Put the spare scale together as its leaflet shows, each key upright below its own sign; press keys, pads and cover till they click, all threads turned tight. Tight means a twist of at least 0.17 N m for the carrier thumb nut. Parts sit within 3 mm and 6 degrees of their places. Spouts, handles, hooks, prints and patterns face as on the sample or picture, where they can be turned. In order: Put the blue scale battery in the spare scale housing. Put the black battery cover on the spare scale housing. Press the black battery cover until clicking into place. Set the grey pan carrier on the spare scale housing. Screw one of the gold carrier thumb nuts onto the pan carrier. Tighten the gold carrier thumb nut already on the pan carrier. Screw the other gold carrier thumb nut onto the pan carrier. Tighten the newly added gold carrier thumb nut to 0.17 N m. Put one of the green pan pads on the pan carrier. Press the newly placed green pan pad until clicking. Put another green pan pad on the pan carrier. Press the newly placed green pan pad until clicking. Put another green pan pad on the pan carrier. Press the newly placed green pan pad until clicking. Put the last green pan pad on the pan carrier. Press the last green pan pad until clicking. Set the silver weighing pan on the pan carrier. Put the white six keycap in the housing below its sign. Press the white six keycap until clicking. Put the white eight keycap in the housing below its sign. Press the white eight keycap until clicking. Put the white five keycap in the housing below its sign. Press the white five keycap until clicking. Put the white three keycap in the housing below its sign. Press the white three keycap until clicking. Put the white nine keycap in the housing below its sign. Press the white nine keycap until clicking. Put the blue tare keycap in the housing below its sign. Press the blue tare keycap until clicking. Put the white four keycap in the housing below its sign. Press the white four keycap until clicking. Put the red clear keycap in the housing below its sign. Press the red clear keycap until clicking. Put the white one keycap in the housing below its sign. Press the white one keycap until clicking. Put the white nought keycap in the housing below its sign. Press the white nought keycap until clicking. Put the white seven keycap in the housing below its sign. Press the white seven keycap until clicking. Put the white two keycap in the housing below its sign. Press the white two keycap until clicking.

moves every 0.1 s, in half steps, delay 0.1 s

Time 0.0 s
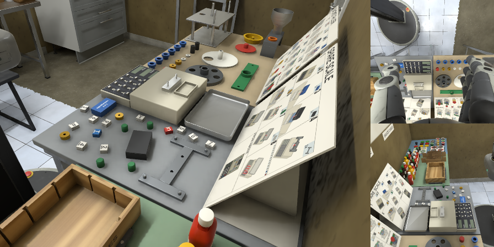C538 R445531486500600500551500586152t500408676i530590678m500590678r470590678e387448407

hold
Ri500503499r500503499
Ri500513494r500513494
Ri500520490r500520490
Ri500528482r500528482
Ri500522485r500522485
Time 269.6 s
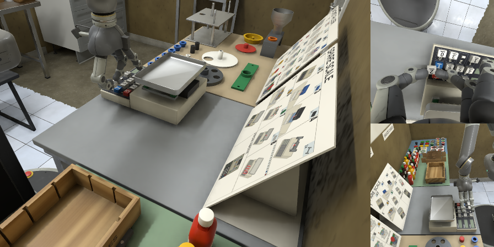C538 R455597426501600503537497593014t500479658i530613666m500517660r470614666e403455381

R507506599502518498500
R506514570502512500500
R503520539r500499500
R501514516
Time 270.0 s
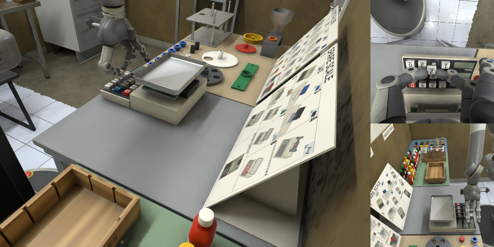C538 R456600442501600502546497589014t500479658i530613666m500517660r470614665e409459390

hold
hold
hold
hold
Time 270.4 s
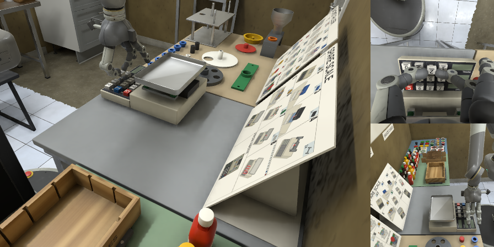C538 R456601442501600503545497589014t500479658i530613666m500517660r470613666e410459390

R498504498
R498510498
R498512498500502500500
R500510500t500501499m500498499
R500508500t500501500m500499500
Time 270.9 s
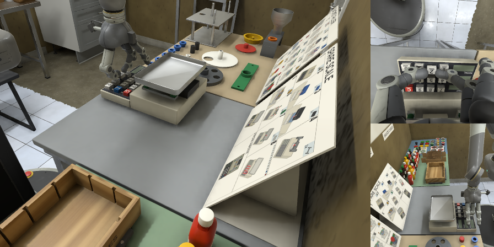C538 R455603442501600503546497589014t500479658i530613666m500517660r470613666e411460391

R500506500t500499500m500501500
Rt500498500m500502500
Rt500497500m500503500
Rt500498500i500505497m500504500r500505497
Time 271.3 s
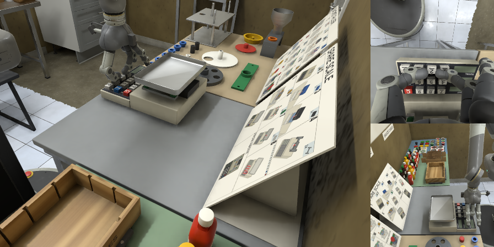C538 R456604442501600503546497589016t500478658i530613666m500518660r470613666e412460391

Ri500508494r500508494
R500498500i500509493r500509493
R500492500502500498500t500501500i500506494
R502484502505500497500i500504496r500504496
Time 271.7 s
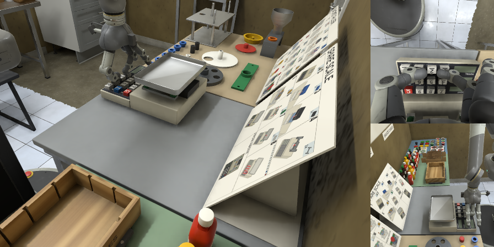C538 R456604442501600503546496589021t500477658i530621660m500521660r470621660e411460391

R505486509507500495500i500503497r500503498
R509492518509500495500
R511500518
R509506516502500498500i500505496
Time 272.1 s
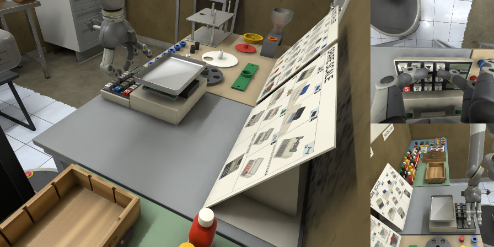C538 R457601445505600508546490588020t500477658i530621660m500521660r470625657e410459390

R504514511
R500520502i500503497
R498522500
R500524500t500499501
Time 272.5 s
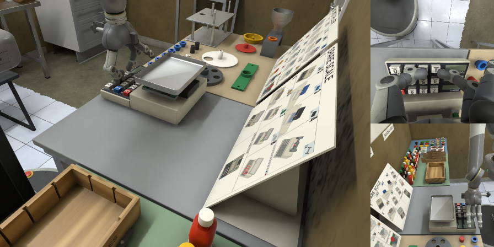C538 R458604446505599509546490588019t500479656i530625657m500521660r470625657e412461391

R502528502
R502530502t500497504m500499500
R502530502t500497506
R502530502
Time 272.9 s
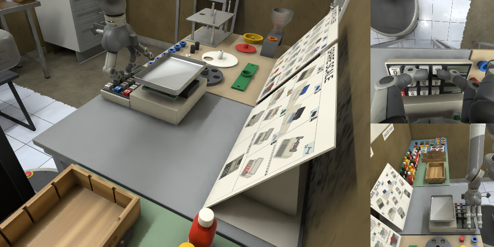C538 R458605446505600508546491588019t500479654i530625657m500521659r470625657e413461392

Rt500496508
Rm500499502
R500524500t500489509m500506502
R495500491t500477510m500516503
R488470476t500467516m500526512
